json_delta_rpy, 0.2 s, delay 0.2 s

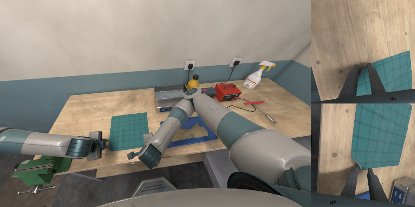R 398 -4 940, 57 0 -82, 82 0 57, 25. L 417 260 930, 40 0 -92, 92 0 40, 25. Base. Head -8 48. Camera 134 -9 1581, 66 -9 -75, -14 -99 0

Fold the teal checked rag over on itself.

{"right": {"position": {"x": -0.1, "y": -0.2, "z": 10.2}, "rotation": {"roll": 0.1, "pitch": 0.6, "yaw": 0.1}, "grip": 0.22}, "left": {"position": {"x": 1.0, "y": 3.4, "z": 7.4}, "rotation": {"roll": 0.3, "pitch": 2.4, "yaw": 0.0}, "grip": 0.22}}
